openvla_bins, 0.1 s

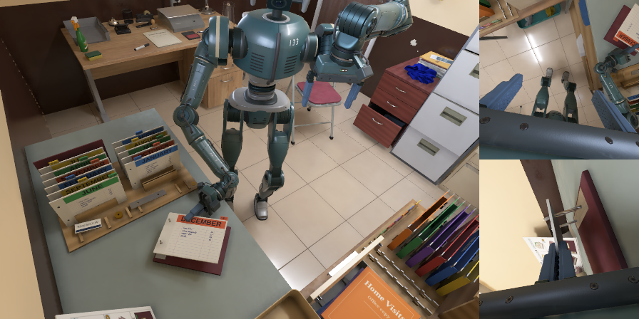R -176 204 922, -65 58 -49, 4 68 74, 3. L 235 -155 722, -8 68 73, -100 -3 -8, 110. Base. Camera 889, 8 -68 -73

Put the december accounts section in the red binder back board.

128 128 128 128 128 128 101 128 128 128 128 128 128 255 128 128 128
